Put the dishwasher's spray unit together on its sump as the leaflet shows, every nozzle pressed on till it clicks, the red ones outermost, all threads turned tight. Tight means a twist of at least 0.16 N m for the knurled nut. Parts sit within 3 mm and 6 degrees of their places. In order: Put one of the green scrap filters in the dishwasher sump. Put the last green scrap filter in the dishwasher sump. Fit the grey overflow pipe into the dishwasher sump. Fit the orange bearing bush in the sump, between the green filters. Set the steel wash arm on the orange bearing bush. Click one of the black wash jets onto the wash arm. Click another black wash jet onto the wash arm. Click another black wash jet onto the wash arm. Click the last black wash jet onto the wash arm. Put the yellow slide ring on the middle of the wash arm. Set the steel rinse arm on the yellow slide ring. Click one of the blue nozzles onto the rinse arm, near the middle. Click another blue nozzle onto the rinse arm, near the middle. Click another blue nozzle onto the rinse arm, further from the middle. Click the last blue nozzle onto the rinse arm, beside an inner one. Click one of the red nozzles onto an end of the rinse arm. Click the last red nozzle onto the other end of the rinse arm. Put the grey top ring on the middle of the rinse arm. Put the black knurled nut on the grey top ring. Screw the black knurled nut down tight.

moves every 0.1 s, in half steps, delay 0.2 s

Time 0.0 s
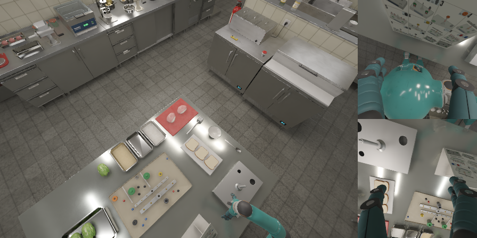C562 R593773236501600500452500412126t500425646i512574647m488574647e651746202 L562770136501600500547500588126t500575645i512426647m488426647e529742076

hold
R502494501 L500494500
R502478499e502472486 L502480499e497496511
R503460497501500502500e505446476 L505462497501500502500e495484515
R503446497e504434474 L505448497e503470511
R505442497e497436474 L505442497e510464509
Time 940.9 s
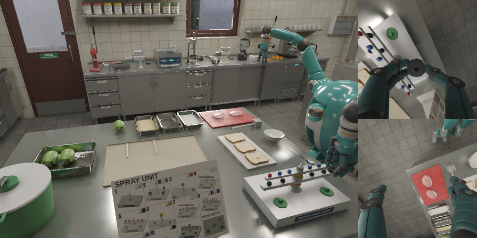C526 R665592703501600500496500400126t500425646i512574647m488574647e734558690 L647634420499600500472500404028t500522645i512477646m488477646e706601458

L500500500500436500500
L500500500500476500500
hold
hold
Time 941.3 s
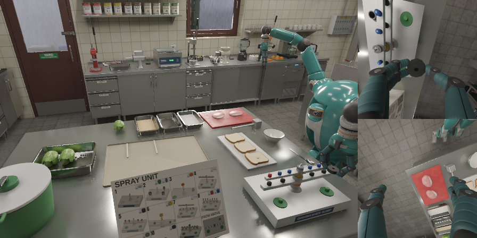C526 R666592703501600500496500400126t500425646i512574647m488574647e734558690 L647634420499600500541500409028t500522645i512477646m488477646e706602457

L488498522
L476498546
L463506569499500499500
L458518584
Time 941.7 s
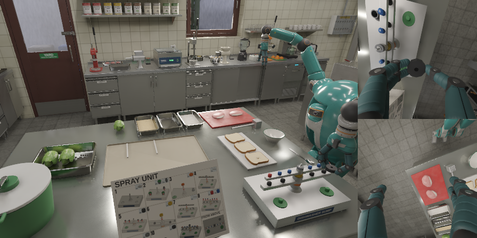C526 R666592703501600500496500400126t500425646i512574647m488574647e734558690 L645634423499600500541500409028t500522645i512477646m488477646e706602457

L454528588497500500500
L458532584
L466532566
L478530545
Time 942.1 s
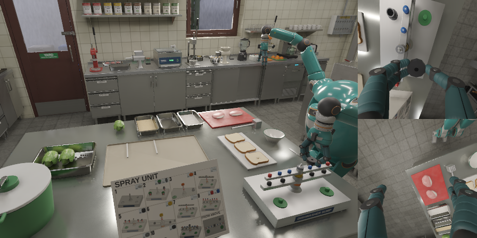C526 R665592703501600500496500400126t500425646i512574647m488574647e734558690 L636639441500600498541498409028t500522645i512477646m488477646e705605457

L488518522
hold
L500500500
hold
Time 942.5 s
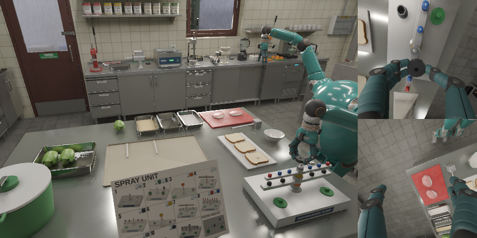C526 R665592703501600500496500400126t500425646i512574647m488574647e734558690 L632644449500600498541499409028t500522645i512477646m488477646e703608458

L503500500
L510502504
L517506511501500499500
L523508513503500500500
L523510513503500500500
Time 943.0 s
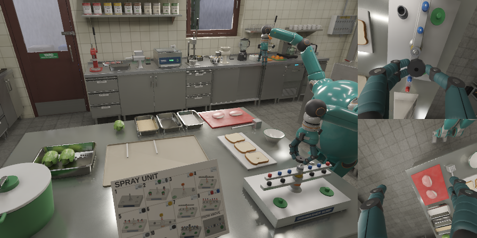C526 R665592703501600500496500400126t500425646i512574647m488574647e734558690 L633644450500600499541499409028t500522645i512477646m488477646e704608458

L513512509
L504514504
L500514500
L500510500
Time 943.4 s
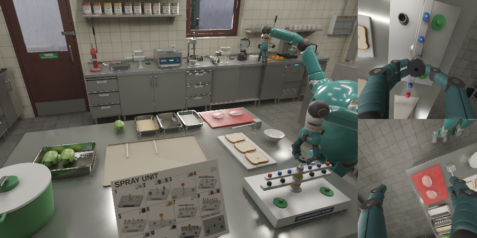C526 R666592703501600500496500400126t500425646i512574647m488574647e734558690 L637646452500600500541500409028t500522645i512477646m488477646e708608455

L500510500
L500510500
L500510500
L500510500
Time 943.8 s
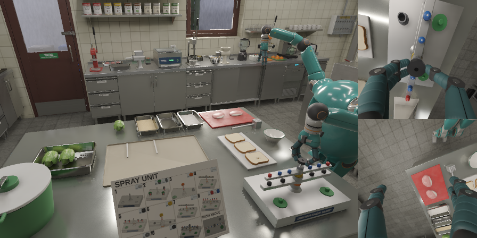C526 R665592703501600500496500400126t500425646i512574647m488574647e734558690 L637649452500600500541500409028t500522645i512477646m488477646e709609455

L500508500
hold
hold
L501502499
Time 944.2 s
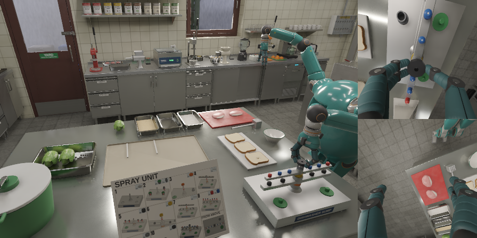C526 R665592703501600500496500400126t500425646i512574647m488574647e734558690 L637651452500600500541500409028t500522645i512477646m488477646e709609454

L501504499
hold
L501500501500508500500
L500502500500546500500
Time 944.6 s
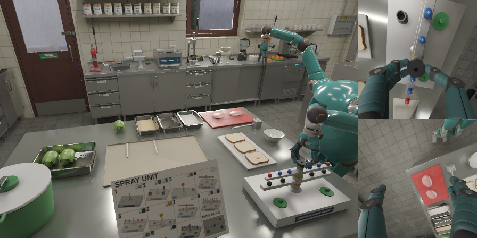C526 R665592703501600500496500400126t500425646i512574647m488574647e734558690 L637652452500600500541500409028t500522645i512477646m488476646e709609454

L501502499500588500500
L503500500500608500500
L503500500500610500500
L503502500500612500500
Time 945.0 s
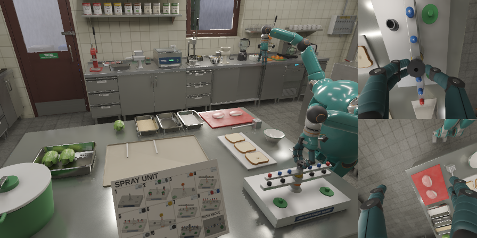C526 R665592703501600500496500400126t500425646i512574647m488574647e734558690 L636652452500600500499500400028t500522645i512477646m488476646e709610454

L503500500500612500500t500487496i500508498
L504500498500612500500
L504500498500612500500
L504500498499612501500
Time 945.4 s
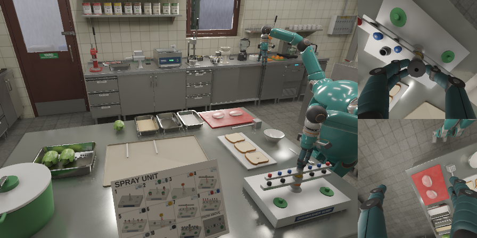C526 R665592703501600500496500400126t500425646i512574647m488574647e734558690 L636652453500600501426501433028t500522645i512478646m488477646e709610454

L504500498499610501500
L506500497500610500500
L506500497499612499500
L504500496499612499500
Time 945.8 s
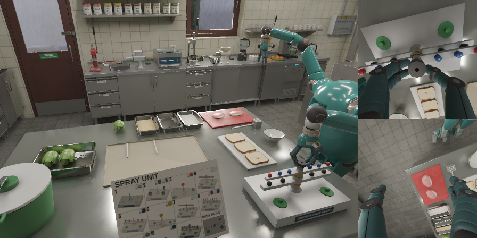C526 R665592703501600500496500400126t500425646i512574647m488574647e734558690 L636652453500600500400500509028t500523646i512478646m488477646e709610454

L504500496500612500500
L504500496500612500500
L504500496499612501500
L504500496499612501500
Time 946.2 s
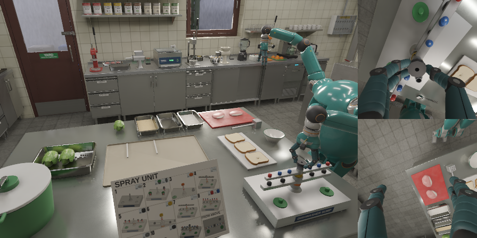C526 R665592703501600500496500400126t500425646i512574647m488574647e734558690 L636652453500600501432499573028t500523646i512479646m488478646e709610454

L503500494499610499500
L503500494499610499500
L503500494499610501500i500506499m500509497
L503500494499612501500
